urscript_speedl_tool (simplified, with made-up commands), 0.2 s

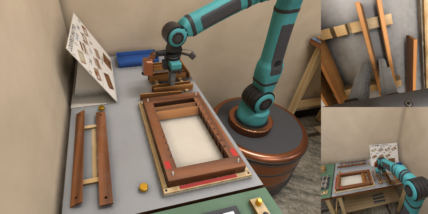R 60 564 899, 0 100 0, 24 0 -97, 15. Camera 607, 1 62 78, 100 -2 0

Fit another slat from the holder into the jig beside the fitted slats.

speedl(in_tool([0.000, -0.002, 0.000, 0.02, -0.01, 0.00]), a=5)
rq_move(255)
